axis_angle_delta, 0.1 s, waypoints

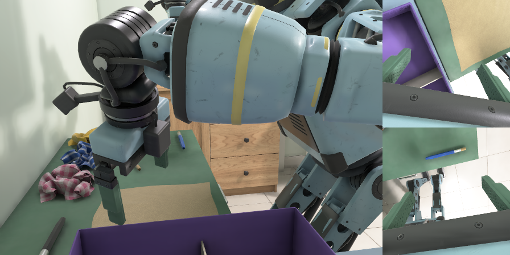R 332 -257 1104, -1 1 -100, 2 -100 -1, 110. L 438 411 943, -1 -33 -94, -52 -81 29, 110. Base. Camera 404 849 1153, -9 -96 -28, -99 11 -4

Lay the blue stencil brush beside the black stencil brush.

right position: -0.1 0.0 0.1; rotation: 0.13 -0.99 -0.03 0.3
left position: 2.2 -3.2 -0.7; rotation: -0.05 -0.22 -0.97 10.0
base: 0.0 0.0 0.0
